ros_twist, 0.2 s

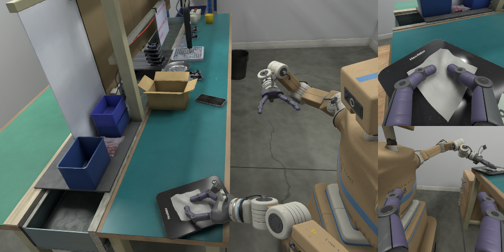R 344 -241 820, -12 99 -7, 99 11 -4, 126, tips 0 -74 146, 0 74 147. L 648 204 778, 86 -34 -39, -36 -93 1, 18, tips 0 18 146, 0 -16 146. Camera 533 690 1453, 15 -78 -61, -99 -13 -9

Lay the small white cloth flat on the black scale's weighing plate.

right_twist: {linear: {x: 0.000, y: 0.000, z: 0.000}, angular: {x: 0.00, y: 0.00, z: 0.00}}
right_gripper: {position: 0.126}
right_thumb: {thumb_x: 0.000, thumb_y: 0.000, thumb_z: 0.000}
right_index: {index_x: 0.000, index_y: 0.000, index_z: 0.000}
left_twist: {linear: {x: 0.003, y: 0.004, z: 0.005}, angular: {x: -0.01, y: 0.03, z: -0.09}}
left_gripper: {position: 0.024}
left_thumb: {thumb_x: 0.000, thumb_y: 0.002, thumb_z: 0.006}
left_index: {index_x: 0.000, index_y: -0.006, index_z: 0.001}
